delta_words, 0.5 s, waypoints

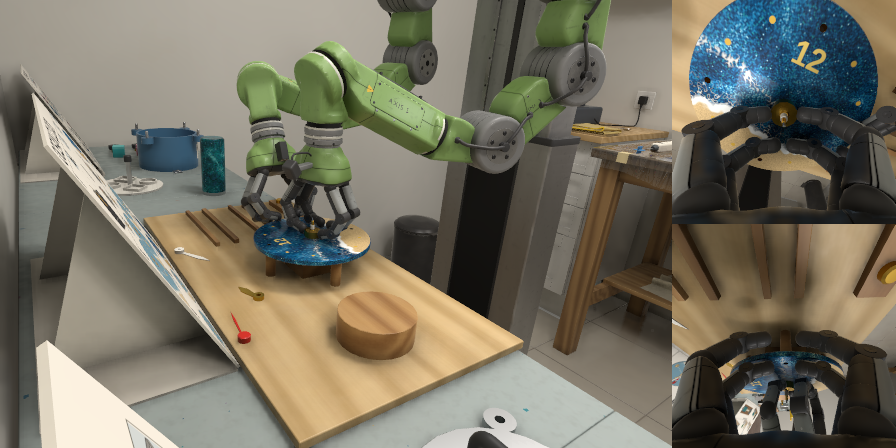R -78 284 766, 23 90 -36, 84 0 55, 23, tips 18 -20 131, 18 19 130, -18 20 131, -18 -19 131. L -13 277 701, 0 100 0, -83 0 56, 23, tips 19 19 130, 18 -20 131, -18 -10 128, -18 10 128. Base. Camera 340, 2 35 94, 100 -6 0

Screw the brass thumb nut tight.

R right 1 down 3 tipaway 0 open 1t500500500i500500500m500502502r500499501 L right 0 tipaway 0 open 12t500505500i500492499m500488502r500512502 B500500500
